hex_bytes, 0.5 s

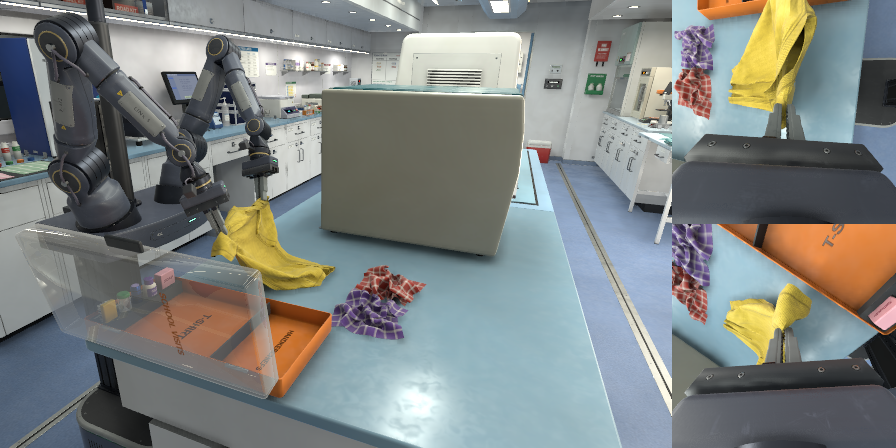R -291 398 1019, 34 94 5, -92 34 -19, 3. L -227 376 1262, 9 87 -49, -88 29 36, 7. Base. Camera 579, 1 34 94, 100 -2 0

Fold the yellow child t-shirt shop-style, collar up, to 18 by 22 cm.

9185B14ECA2D849A32FDD8DD4605249F88058ECEE0800800800
